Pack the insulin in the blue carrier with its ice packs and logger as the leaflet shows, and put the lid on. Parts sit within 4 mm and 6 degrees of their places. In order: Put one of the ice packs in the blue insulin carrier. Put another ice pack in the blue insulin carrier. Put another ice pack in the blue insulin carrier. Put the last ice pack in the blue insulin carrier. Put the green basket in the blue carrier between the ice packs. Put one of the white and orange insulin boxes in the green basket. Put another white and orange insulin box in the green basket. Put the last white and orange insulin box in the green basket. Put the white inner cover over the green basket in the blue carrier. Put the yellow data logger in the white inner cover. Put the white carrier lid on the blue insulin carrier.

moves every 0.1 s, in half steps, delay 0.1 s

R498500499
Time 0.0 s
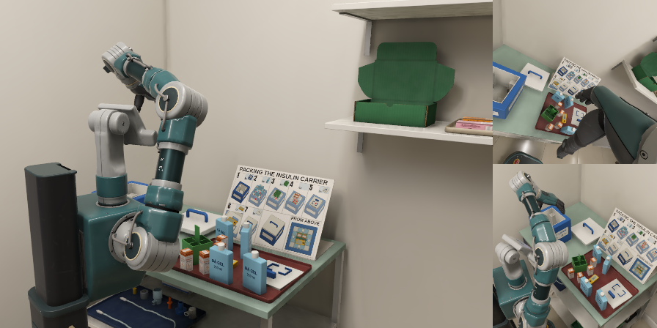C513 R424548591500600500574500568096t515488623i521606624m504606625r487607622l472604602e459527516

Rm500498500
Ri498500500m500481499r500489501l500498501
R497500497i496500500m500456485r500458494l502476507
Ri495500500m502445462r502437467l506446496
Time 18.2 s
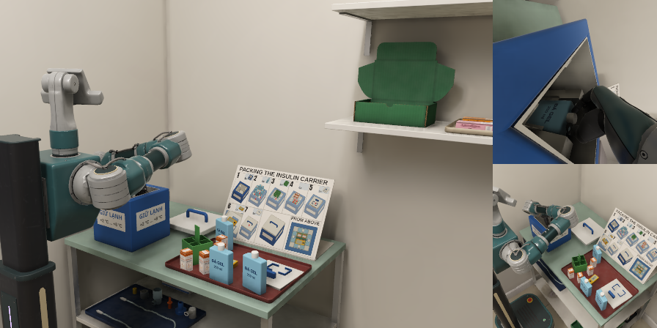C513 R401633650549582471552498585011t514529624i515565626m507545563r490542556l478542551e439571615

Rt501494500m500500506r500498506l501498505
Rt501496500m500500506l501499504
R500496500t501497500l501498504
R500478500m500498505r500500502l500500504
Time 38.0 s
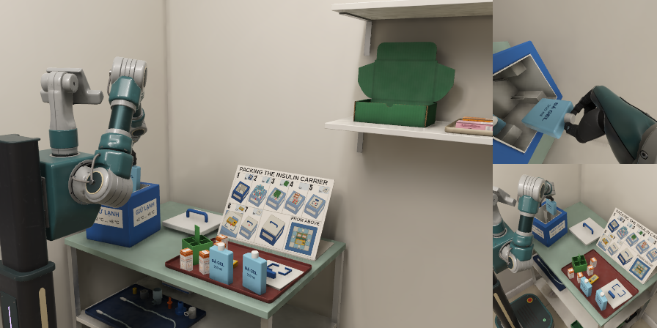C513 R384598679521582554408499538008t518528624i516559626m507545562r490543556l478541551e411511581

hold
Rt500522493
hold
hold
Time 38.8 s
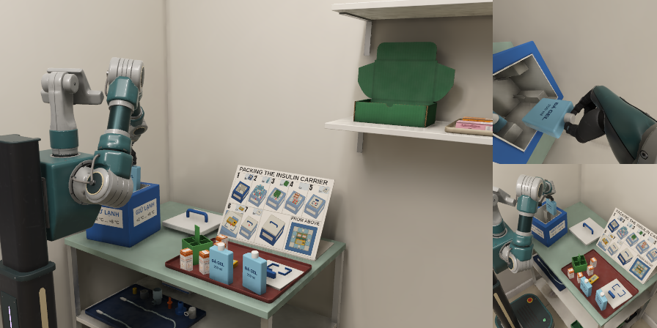C513 R384598679521582553407502535008t519529624i516559626m507545562r490543556l478541551e410511581

R496502499499490491500e493504508
R496502499498490493500
hold
hold
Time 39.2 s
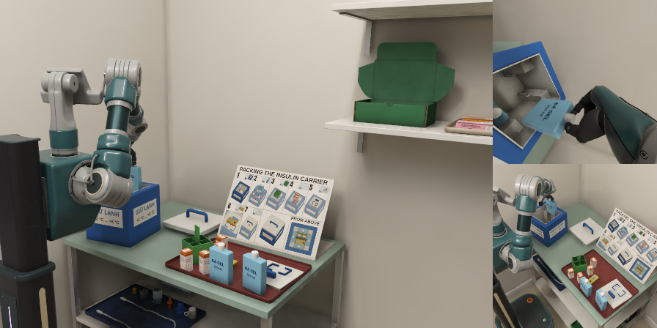C513 R384599680522582553404507528008t518529624i516559626m507545562r490543556l478541551e408512582

R499498497
Rt499522493
hold
hold
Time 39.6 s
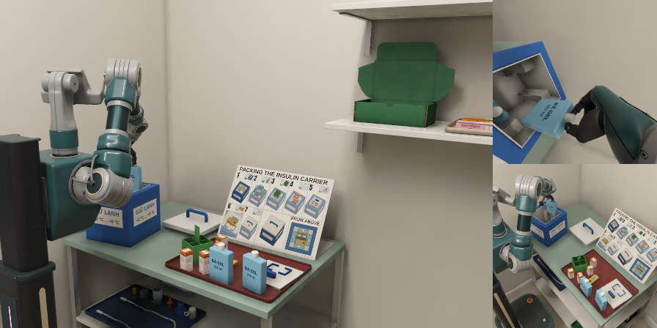C513 R384599680522582553404508528008t517529624i516559626m507545562r490543556l478541551e408512582

hold
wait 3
R499498497500502500500t498522493i504479491e511502504
R499500497
R501502498501504503500
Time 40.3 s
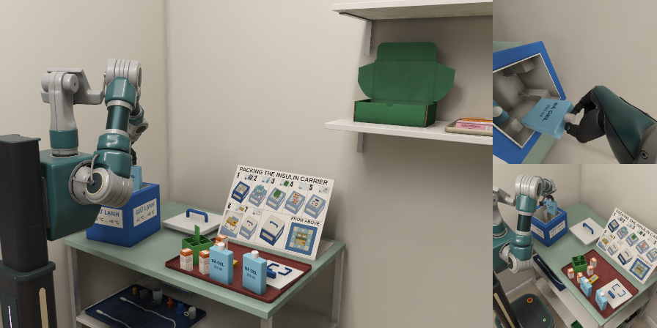C513 R384599680522582553404508528008t516529624i516559626m507545562r490543556l478541551e408512582

R499502497501504503500
R497504497e521506505
R497510497e524508510
R501514498t502522493
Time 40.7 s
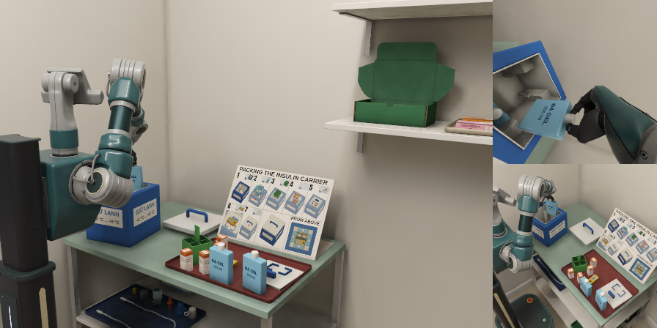C513 R384600680522582553405506530008t514529624i517559626m507545562r490543556l478541551e412512583

R498516499
R497520497
R499520497e527514515
R501518496e523512512
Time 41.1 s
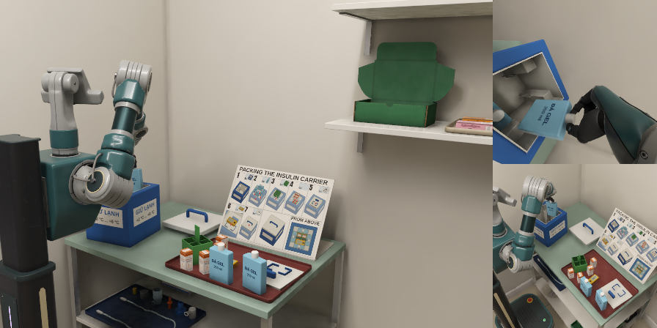C513 R384603680522582553405506530008t513529624i517560626m507545562r490543556l478541551e415514585

R504514499t505520494i503477491e512508508
Re503506505
hold
Rt506518494
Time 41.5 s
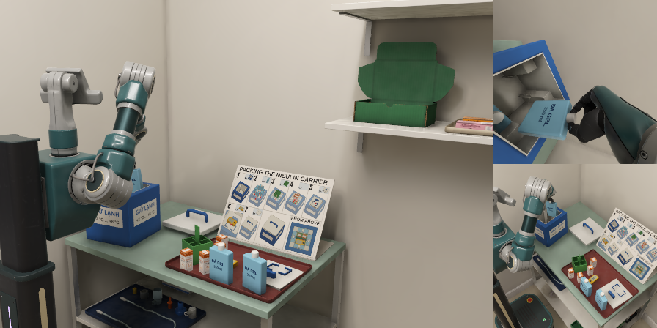C513 R383604680522582553405506530007t512532624i516561626m507545562r490543556l478541551e418515586

hold
R505510497
R501504498498502499500
R496496499498504499500t507518495
R494494498499508497500
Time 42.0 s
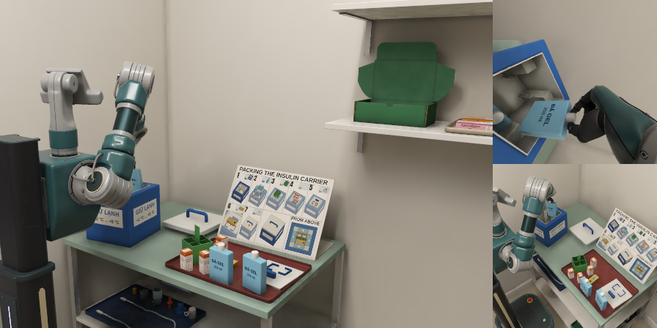C513 R383604680523582553405506531007t513531624i517561627m507545562r490543556l478541551e417515585

R494494498499510497500
R492494497500508500500e484496499
R494494498500506500500t505521493e496498501
R496496499500504500500
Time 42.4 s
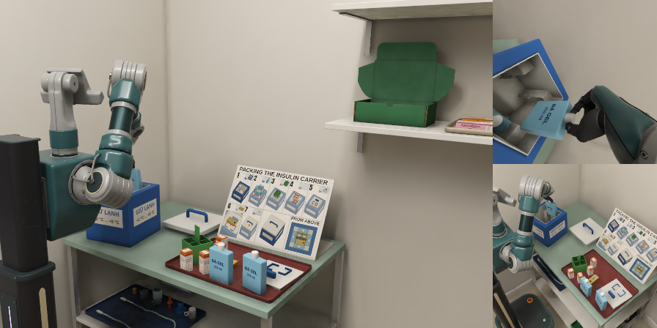C513 R382603680526582551407507537008t516530625i517560626m507545562r490543556l478541551e411513584

hold
hold
hold
hold
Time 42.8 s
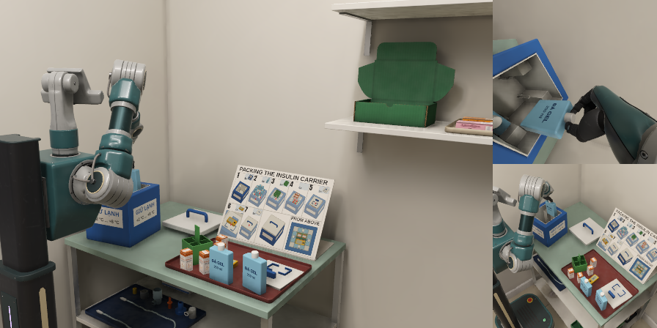C513 R382603680527582550408507538008t518530625i517560626m507545562r490543556l478541551e411513584

R496496499500498500500
R494496500500496500500t501521493
R491496501e508506507
R491498501
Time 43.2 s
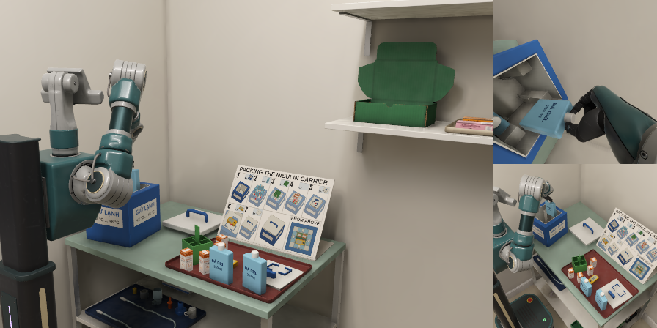C513 R381602680526582551407507536008t517530625i517560626m507545562r490543556l478541551e411513584

hold
R499500497501500503500
R501504496
R506510496503500505500
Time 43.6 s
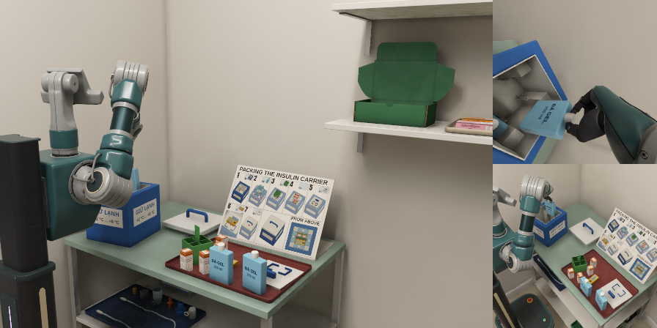C513 R381603680525582551407506536008t516530624i517560626m507545562r490543556l478541551e412514585

R508514494503500505500
R508516494502500507500
R506510496503500505500
hold
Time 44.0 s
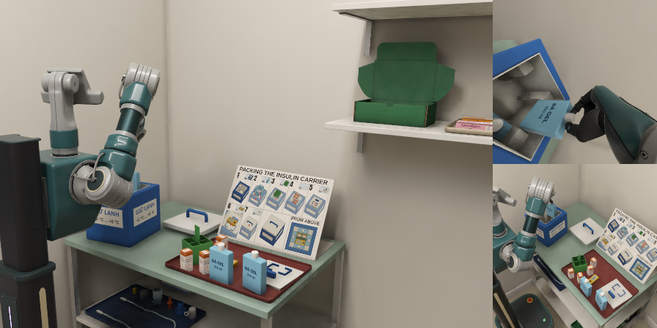C513 R382605680523582552407503536008t516530624i517560626m507545562r490543556l478541551e420516586

hold
hold
hold
R503510497504500501500
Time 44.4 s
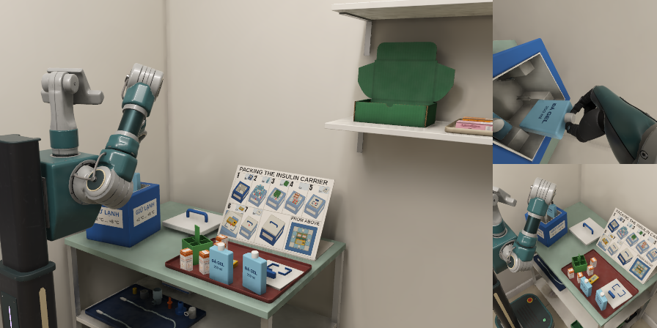C513 R383606680522582553407502536008t516530624i517560626m507545562r490543556l478541551e422517587

R506524496505500504500
R508538496504500506500
R505542497505500504500
R501548496e541544529
